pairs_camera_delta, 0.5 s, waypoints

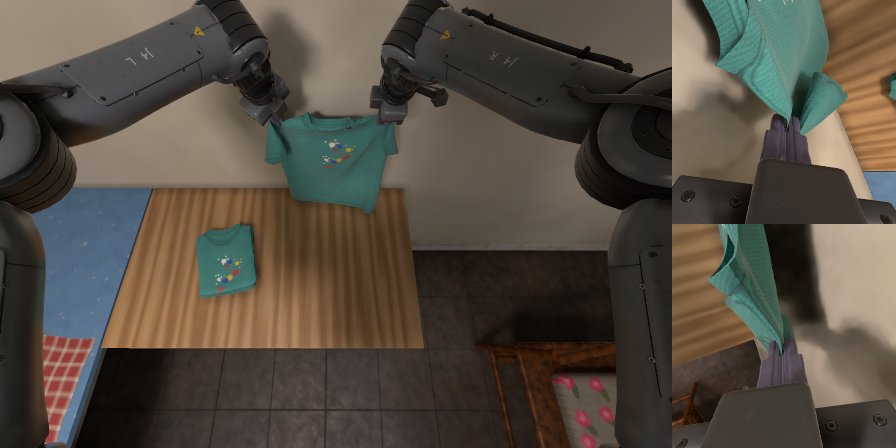R 116 -258 641, -3 5 100, 2 -100 5, 2. L -145 -259 641, 3 5 100, -61 79 -2, 2. Base. Head 0 66. Camera 926, 0 -41 -91

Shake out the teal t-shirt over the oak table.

R: position x=+0 y=+39 z=+44 rotation rx=+2.5 ry=+0.4 rz=-0.1 grip=-2 | L: position x=+0 y=+38 z=+45 rotation rx=+1.4 ry=-0.3 rz=-17.8 grip=-2 | base forward=+0 left=+0 turn_left=+0.0
